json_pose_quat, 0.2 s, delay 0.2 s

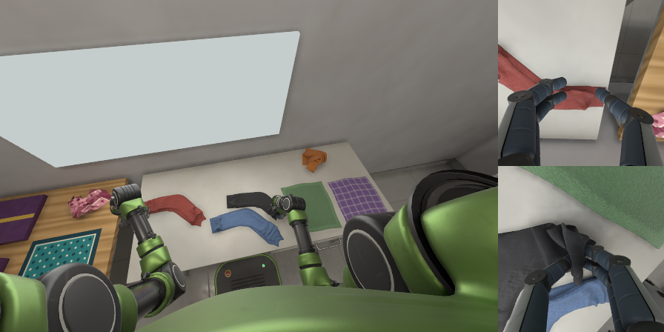R 356 -221 825, -9 -5 -99, -86 -50 11, 0, tips 0 -11 145, 12 6 147, -12 6 148. L 439 455 932, 0 0 -100, 3 100 0, 42, tips 0 30 145, 12 -29 147, -12 -29 147. Base. Head -11 57. Camera 100 -12 1750, 53 -10 -84, -19 -98 0
{"right": {"position": [0.356, -0.221, 0.825], "rotation": [0.045, 0.865, -0.499, -0.029], "gripper": 0.000, "thumb": [0.000, -0.011, 0.145], "index": [0.012, 0.006, 0.147], "middle": [-0.012, 0.006, 0.148]}, "left": {"position": [0.439, 0.455, 0.932], "rotation": [0.001, 0.017, 1.000, 0.001], "gripper": 0.042, "thumb": [0.000, 0.030, 0.145], "index": [0.012, -0.029, 0.147], "middle": [-0.012, -0.029, 0.147]}, "base": [0.000, 0.000, 0.000], "head": [-0.188, 0.996]}

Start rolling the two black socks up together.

{"right": {"position": [0.362, -0.218, 0.839], "rotation": [0.184, 0.846, -0.488, -0.107], "thumb": [0.000, 0.015, 0.131], "index": [0.012, -0.015, 0.136], "middle": [-0.012, -0.016, 0.135]}}
